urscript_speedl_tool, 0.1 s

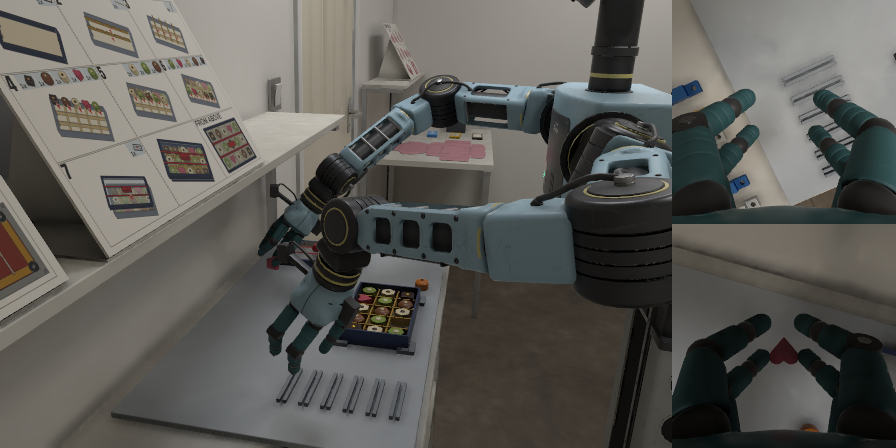R -137 457 1167, -64 77 -4, -7 0 100, 18, tips 19 -18 131, 19 16 130, -19 21 131, -19 -21 131. L -45 421 718, -33 91 27, 62 -1 79, 48, tips 19 32 131, 19 -32 131, -19 -32 131, -19 32 131. Base. Camera 1364, 0 32 95, 100 -1 0

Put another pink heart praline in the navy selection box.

speedl(in_tool([-0.097, -0.087, -0.074, -0.46, -0.04, 0.56]), a=5) # right
rq_move(205) # right
set_thumb([0.000, 0.000, 0.000]) # right
set_index([0.000, 0.000, 0.000]) # right
set_middle([0.000, 0.000, 0.000]) # right
set_ring([0.000, 0.000, 0.000]) # right
speedl(in_tool([0.000, 0.000, 0.000, 0.00, 0.00, 0.00]), a=5) # left
rq_move(145) # left
set_thumb([0.000, 0.000, 0.000]) # left
set_index([0.000, 0.000, 0.000]) # left
set_middle([0.000, 0.000, 0.000]) # left
set_ring([0.000, 0.000, 0.000]) # left
set_base([0.000, 0.000, 0.00])
